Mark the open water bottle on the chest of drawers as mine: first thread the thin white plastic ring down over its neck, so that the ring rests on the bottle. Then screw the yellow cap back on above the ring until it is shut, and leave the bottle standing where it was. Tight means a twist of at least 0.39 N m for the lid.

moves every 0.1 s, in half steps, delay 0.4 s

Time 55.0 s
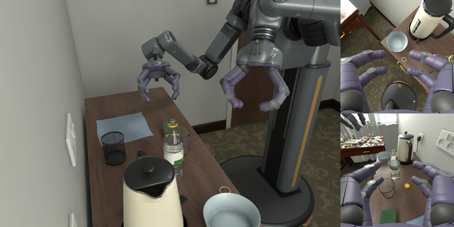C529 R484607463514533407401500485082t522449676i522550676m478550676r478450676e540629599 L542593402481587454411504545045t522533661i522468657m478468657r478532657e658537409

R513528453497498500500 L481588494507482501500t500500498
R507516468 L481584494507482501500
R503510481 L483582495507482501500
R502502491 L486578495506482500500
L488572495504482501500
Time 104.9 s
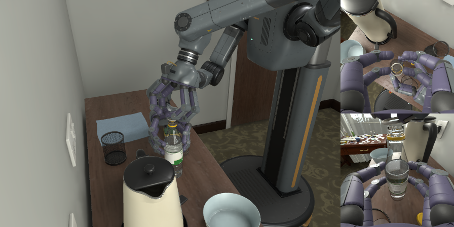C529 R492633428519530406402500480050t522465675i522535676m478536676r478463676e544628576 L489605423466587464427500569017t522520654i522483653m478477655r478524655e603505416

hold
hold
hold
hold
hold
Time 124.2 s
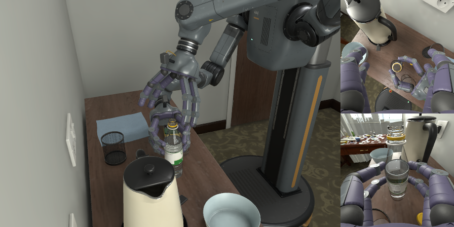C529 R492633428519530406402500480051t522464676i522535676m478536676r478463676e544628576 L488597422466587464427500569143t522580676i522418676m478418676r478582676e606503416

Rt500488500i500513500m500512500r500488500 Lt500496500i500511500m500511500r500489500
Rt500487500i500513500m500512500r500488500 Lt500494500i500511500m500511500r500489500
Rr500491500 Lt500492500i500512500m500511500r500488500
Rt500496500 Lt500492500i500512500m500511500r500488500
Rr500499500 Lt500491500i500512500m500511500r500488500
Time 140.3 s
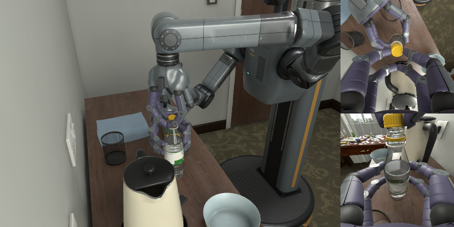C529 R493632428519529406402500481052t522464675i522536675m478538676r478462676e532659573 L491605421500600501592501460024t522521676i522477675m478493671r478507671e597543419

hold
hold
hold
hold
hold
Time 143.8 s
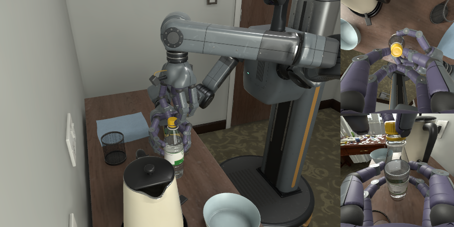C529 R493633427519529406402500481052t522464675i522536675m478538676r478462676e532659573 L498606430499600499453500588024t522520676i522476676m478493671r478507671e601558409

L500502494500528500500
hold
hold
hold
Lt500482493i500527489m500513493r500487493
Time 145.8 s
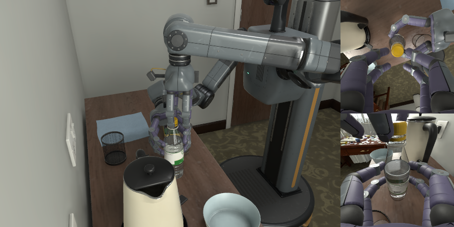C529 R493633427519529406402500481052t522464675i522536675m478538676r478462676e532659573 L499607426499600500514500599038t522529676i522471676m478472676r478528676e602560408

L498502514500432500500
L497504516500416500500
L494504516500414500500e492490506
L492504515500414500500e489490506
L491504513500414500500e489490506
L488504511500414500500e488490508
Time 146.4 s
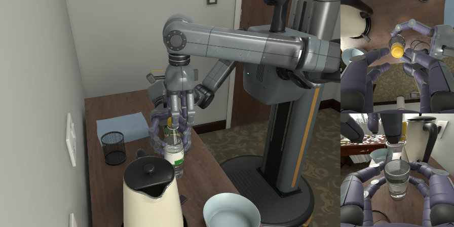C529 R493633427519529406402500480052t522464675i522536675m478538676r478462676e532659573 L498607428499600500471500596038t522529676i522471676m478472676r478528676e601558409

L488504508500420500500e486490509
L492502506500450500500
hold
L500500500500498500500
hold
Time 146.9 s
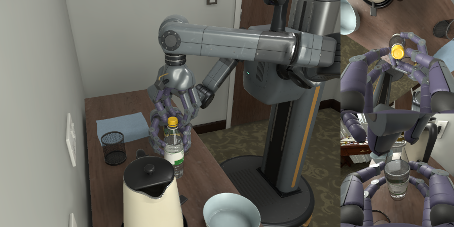C529 R493633427519529406402500481052t522464675i522536675m478538676r478462676e532659573 L495608432500600499411500546038t522529676i522471676m478472676r478528676e598556411

hold
L500500503
Lt500495500i500504500m500504500r500496500
L500498503i500505500r500495500
Lt500495500i500505500m500505500
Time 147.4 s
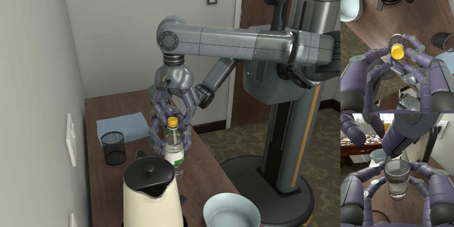C529 R493633427519529406402500481052t522464675i522536675m478538676r478462676e532659573 L495609432500600499408500539038t522529676i522471676m478472676r478528676e598555411

Lt500495500i500505500m500505500r500495500
Lt500499500i500505500m500504500r500495500
Li500500499m500505500
Li500500499m500505500r500495500
Lr500495500
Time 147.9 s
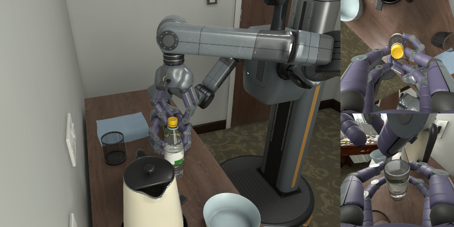C529 R493633427519529406402500481052t522464675i522536675m478538676r478462676e532659573 L495608432500600499408500539029t522524676i522476676m478477676r478523676e598555411

Lm500505500
Lm500505500r500495500
Lr500495500
Lm500505500r500495500
Lm500505500r500495500
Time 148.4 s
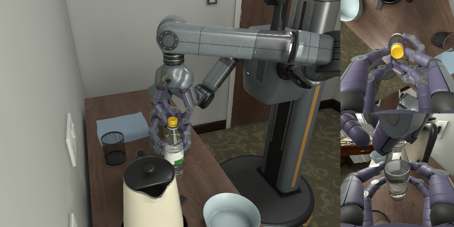C529 R493633427519529406402500481052t522464675i522536675m478538676r478462676e532659573 L495608432500600499408500539030t522524677i522475676m478483676r478516676e598555411

Lm500505500r500495500
Lm500505500r500495500
Lt500494498i500505499m500505498r500495498
Lt500486495i500518494m500516492r500484492
Lt500478491i500529488m500527484r500473484
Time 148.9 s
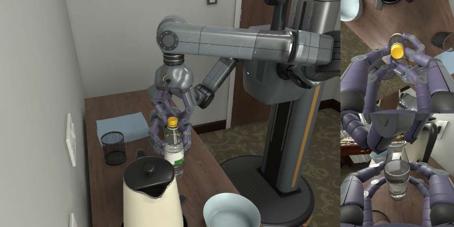C529 R493633427519529406402500481052t522464675i522536675m478538676r478462676e532659573 L495608432500600499408500539030t522524677i522475676m478490676r478509676e598555411

L500500500500504500500t500476490i500532485m500530482r500471482
L503500500500520500500i500532486r500471483
L507498498500538500500i500532486r500471483
L510498495500548500500
L508498494500550500500
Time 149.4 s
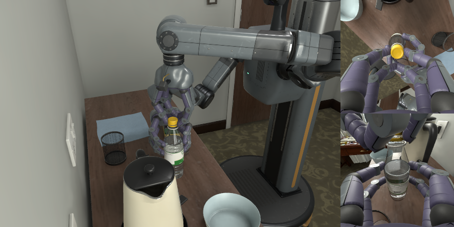C529 R493633427519529406402500481052t522464675i522536675m478538676r478462676e532659573 L495609432500600499408500540025t522522676i522478675m478493675r478506675e598555411

L507498493500550500500
L505498494500546500500e504512493
L503498497500528500500
hold
hold
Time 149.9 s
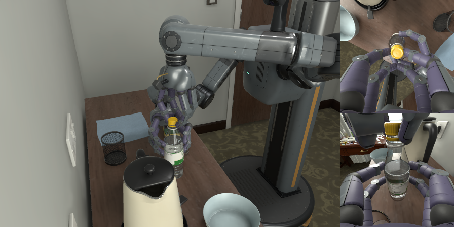C529 R493633427519529406402500481052t522464675i522536675m478538676r478462676e532659573 L497609431500600500433500574024t522521676i522478675m478493674r478506674e600557410

hold
hold
hold
hold
Ri501477494m501476494r501524493 L501496501
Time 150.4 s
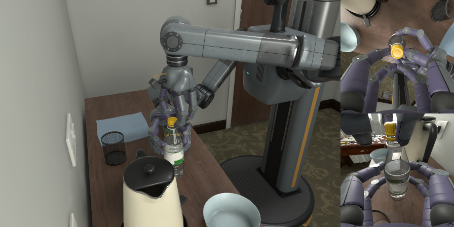C529 R493633427519529406402500481052t522464675i522536675m478538676r478462676e532659573 L497609430500600500443500582024t522521676i522478675m478493674r478506674e600558409

Ri501477494m501476494r501524493
Ri501477494m501476494r501524493
Ri501477494m501476493r501524493
Ri501477494m501476493r501524493 L500498500500504500500
Ri501477494m501476493r501524493 L503498497500530500500
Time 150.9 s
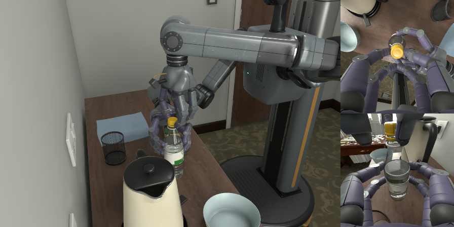C529 R493633427519529406402500481052t522464675i522536675m478538676r478462676e532659573 L497609430500600500443500582024t522521676i522478675m478493674r478506674e600558409

Ri501477494m501476494r501524493 L505496491499556501500
Ri501477494m501476494r501524493 L505496488499566501500
Ri501477494m501476494r501524493 L505496488500564500500
Ri501477494m501476494r501524493 L501496493500540500500e501510496
Ri501478494m501476494r501524493
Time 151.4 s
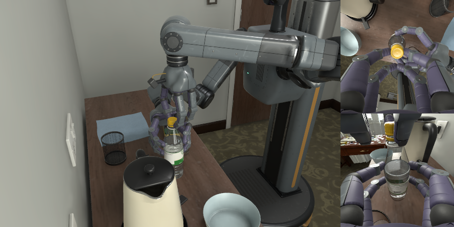C529 R493633428519529406402500481052t522464675i522536675m478538675r478462676e532659573 L498609429500600500462500592024t522521676i522478675m478493674r478506674e601558409

Ri501477494m501476494r501524494
Ri501477494m501476494r501524494 L501496501
Ri501477494m501476494r501524494 L501496501500506500500
Ri501477494m501476494r501524493 L501496496500530500500
Ri501478494m501476494r501524493 L500496492501554501500
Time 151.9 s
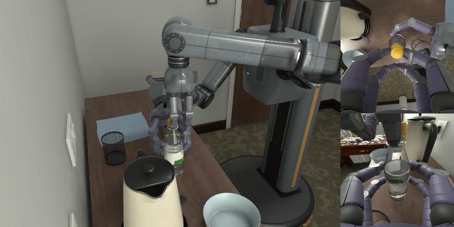C529 R493633427519529406402500481052t522464675i522536675m478538675r478462676e532659573 L498609428500600500491500600024t522521676i522478675m478493674r478506674e601560408

Ri501477494m501476494r501524494 L498496487501566501500
Ri501477494m501476494r501524494 L497496489499564501500
Ri501477494m501476494r501524494 L498496493499540501500
Ri501477494m501476494r501524493
Ri501477494m501476494r501524493
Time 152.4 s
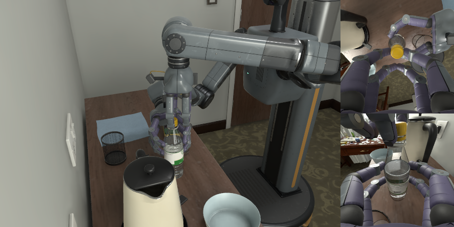C529 R493633427519529406402500481052t522464675i522536675m478538675r478462676e532659573 L498609426500600500525500597025t522521676i522477675m478493674r478506674e601560408

Ri501477494m501476494r502524493
Ri502477494m502476494r502524493 L499496501500506500500
Ri502477494m502476494r502524493 L497496497500532500500
Ri502477494m502476494r502524493 L494496492501556501500
Ri502477494m502476494r502524493 L492498491501568501500
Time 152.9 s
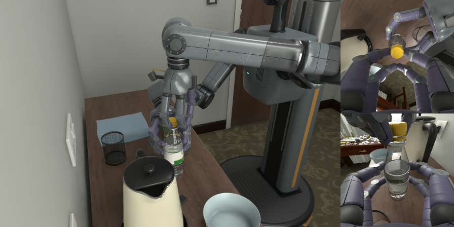C529 R493633427518529406402500481052t522464675i522536675m478538675r478462676e532659573 L498609425500600500542500591025t523521676i522477675m478493674r478506674e601561408

Ri502478494m502476494r502524493 L493498493500566500500e496490504
Ri502478494m502476494r502524493 L496496496500542500500i501532485e499484507
Ri502478494m502476494r502525493
Ri502478494m502476494r502525493
Ri502478494m502476494r502525493 Li501532485
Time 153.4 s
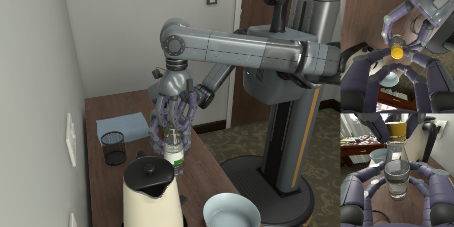C529 R493633427518529406402500481052t522464675i522536675m478538675r478462676e532659573 L496609423500600500578500563024t524521676i522478675m478493674r478506674e600560408

Ri502478494m502476494r502525493 L500498500500504500500i502532485
Ri502478494m502476494r502525493 L497498500500514500500i502532485
Ri502478494m502476494r502525493 L497496500501524501500i502532485
Rt499515496i502478494m502476494r502525493 L499498499501518501500i502532485
Ri502478494m502477494r502525493 L500498500500508500500i502532485
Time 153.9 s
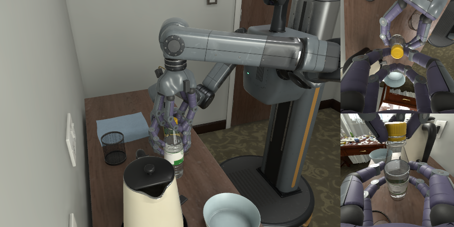C529 R493633427517529406402500482052t522464675i522536675m478538675r478462676e533659573 L496609422500600500582500558024t524521676i522478675m478493674r478506674e600559409

Ri502478494m502477494r502525493 Li502532485
Ri502478494m502477494r502525493 Lt497478491i503532485
Ri502478495m502477494r502525493 Lt498483493i502525490m500522488r500478488
Ri502478495m502477494r502525493 L500496500t499494498i501509497m500508496r500492496
Ri502479495m502477494r502525493 Lt500501500i500499500m500499500r500501500
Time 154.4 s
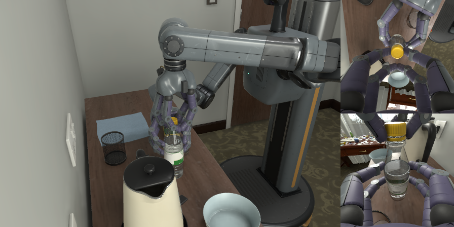C529 R492633427517529406402500482052t522464675i522535675m478537675r478462676e533660573 L496609422500600500587500550024t524521676i522478675m478493674r478506674e600559409

Ri502478494m502477494r502525493 Lt500502500i500498500m500498500r500502500
Ri502478494m502476494r502525493 Lt500503500i500497500m500497500r500503500
Ri502478494m502476494r502525493 Lt500503500i500496500m500496500r500504500
Ri502478494m502476494r502525493 Lt499512500i500488500m500480501r500520501
Ri502478494m502476494r502525493 Lt498509500i500491500m500480501r500521501
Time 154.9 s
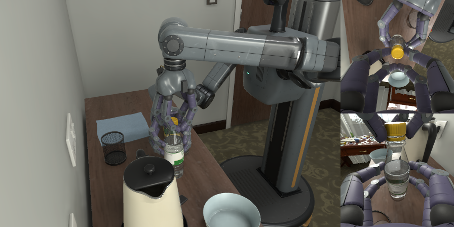C529 R493633427518529406402500481052t522464675i522536675m478538675r478462676e532659573 L495608422500600500587500549029t524524676i522476676m478491675r478508675e600559409

Ri502478494m502476494r502525493 Lt498504500i500496500m500483501
Ri502478494m502476494r502525493 Lt499498500i500502500r500509500
Ri502478494m502476494r502525493
Ri502478494m502476494r502525493
Ri502478494m502476494r502525493 L501496501m500499500
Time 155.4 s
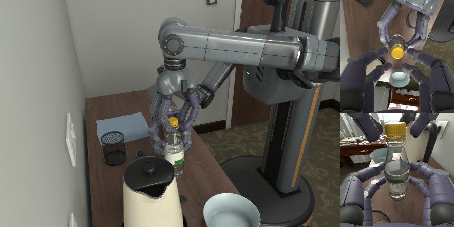C529 R493633427519529406402500480052t522464675i522536675m478538675r478462676e532659573 L495608422500600500587500549049t523534676i522466676m478472676r478528676e600559409

Ri502478494m502476494r502525493 L503486503499500501500
Rt500512497i501483496m501482496r501519495 L509472505499500504500
Rt500504499i500494499m500494499r500506499 L523454513495500509500
Rt500499500i500501500m500501500r500499500 L541440520492500515500
Rt500498500i500502500m500502500r500498500 L560432532490500520500e570514482
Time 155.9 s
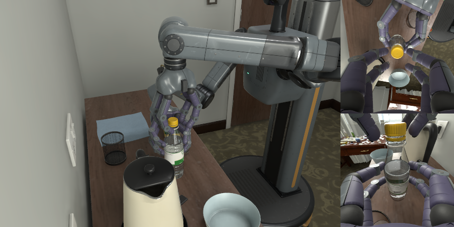C529 R493633427519529406402500480052t522464675i522536675m478538675r478462676e532659573 L496607422499600500587501549043t522532676i522469676m478469676r478531676e600558409

Rt500497500i500503500m500503500r500497500 L575434540487500526500
Rt500496500i500504500m500504500r500496500 L577448539486500528500
Rt500487500i500513500m500512500r500489500 L572464537486500525500
R498494506t500487500i500513500m500510500 L553478528488500519500
R497488513t500491500i500510500 L534488519492500515500
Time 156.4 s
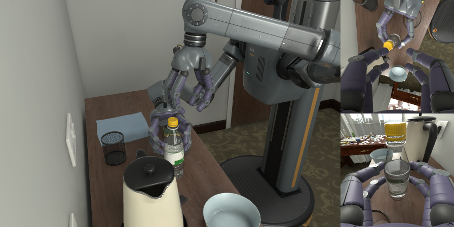C529 R493633427519529406402500480058t522461676i522538676m478540675r478460676e532659573 L508591429483598492586519548043t522531676i522469676m478469676r478531676e616561405

R494478524i500504500m500503500 L515496510
R493470534
R490458547
R488450559 L500500500
R485442567
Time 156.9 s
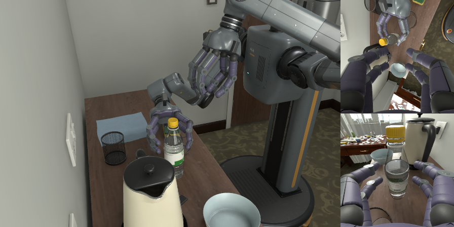C529 R492630430519529406402500481084t522448676i522551676m478551675r478449676e532659575 L520585435465592483581539545043t522531676i522469676m478469676r478532676e629569403

R486442570
R487448566
R489456557
R491468540
R494478524
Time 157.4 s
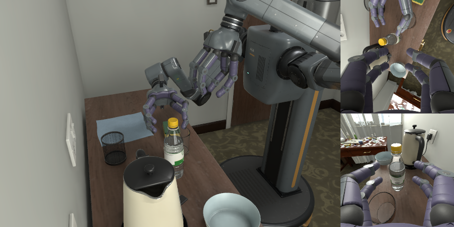C529 R489617447518529406402500481084t522448676i522552676m478551676r478449676e528658582 L520585435466593483581538545043t522531676i522469676m478469676r478532676e628569403

R498490511
hold
R500500500
hold
hold
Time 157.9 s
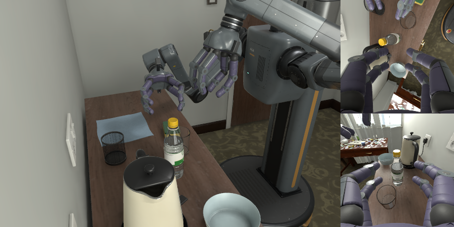C529 R487609456519529406402500481084t522448676i522552676m478551676r478449676e525657587 L520586435466593483581538545043t522531676i522469676m478469676r478532676e628569403

hold
hold
hold
hold
hold
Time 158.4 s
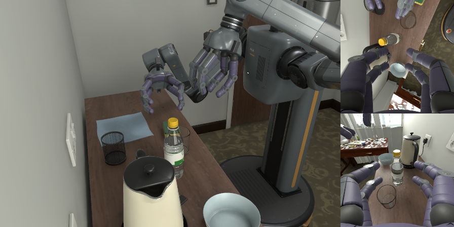C529 R487609456519529406402500481084t522448676i522552676m478551676r478449676e525657587 L520586435466593483581538545043t522531676i522469676m478469676r478532676e628569403

hold
hold
hold
hold
hold
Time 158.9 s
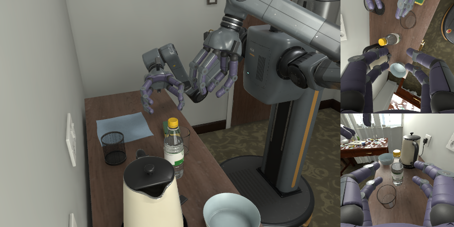C529 R487609456519529406402500481084t522448676i522552676m478551676r478449676e525657587 L520586435466593483581538545043t522531676i522469676m478469676r478532676e628569403

done
